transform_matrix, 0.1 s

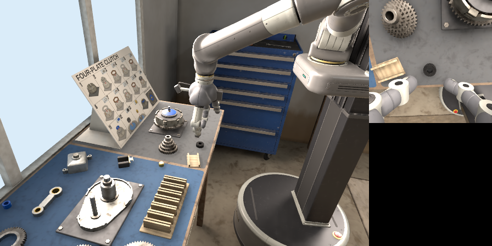R 549 273 84, 0 0 -100, -26 -97 0, 42, tips 0 -34 176, 30 124 157, 0 32 178, -30 125 157. Camera 548 1079 570, 6 -86 -51, -99 -10 4
matrix: 0.966 -0.260 -0.001 0.549 -0.260 -0.966 0.000 0.273 -0.001 0.000 -1.000 0.084; gripper: 0.042; thumb: 0.000 -0.034 0.176; index: 0.030 0.124 0.157; middle: 0.000 0.032 0.178; ring: -0.030 0.125 0.157

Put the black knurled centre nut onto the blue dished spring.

matrix: 0.966 -0.259 -0.001 0.547 -0.259 -0.966 0.000 0.273 -0.001 0.000 -1.000 0.065; middle: 0.000 0.031 0.178; ring: -0.030 0.124 0.157
